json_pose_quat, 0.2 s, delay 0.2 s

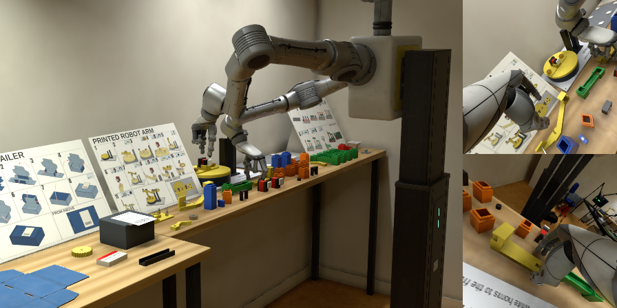R 539 63 33, 0 0 -100, -100 6 0, 46, tips 14 20 134, 26 82 136, 7 82 135, -11 43 72. L 534 385 191, 0 0 -100, -91 42 0, 26, tips 14 -22 134, 16 -80 135, 7 -47 80, -11 -43 71. Base. Camera -759 2057 604, 57 -80 -20, -82 -58 0
{"right": {"position": [0.539, 0.063, 0.033], "rotation": [0.002, 0.685, -0.729, 0.001], "gripper": 0.046, "thumb": [0.014, 0.020, 0.134], "index": [0.026, 0.082, 0.136], "middle": [0.007, 0.082, 0.135], "ring": [-0.011, 0.043, 0.072]}, "left": {"position": [0.534, 0.385, 0.191], "rotation": [0.001, 0.536, -0.844, 0.000], "gripper": 0.026, "thumb": [0.014, -0.022, 0.134], "index": [0.016, -0.080, 0.135], "middle": [0.007, -0.047, 0.080], "ring": [-0.011, -0.043, 0.071]}, "base": [0.000, 0.000, 0.000]}

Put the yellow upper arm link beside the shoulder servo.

{"right": {"position": [0.539, 0.062, 0.018], "rotation": [0.000, 0.685, -0.729, 0.002], "gripper": 0.045, "thumb": [0.013, 0.021, 0.134]}, "left": {"thumb": [0.013, -0.022, 0.134]}}
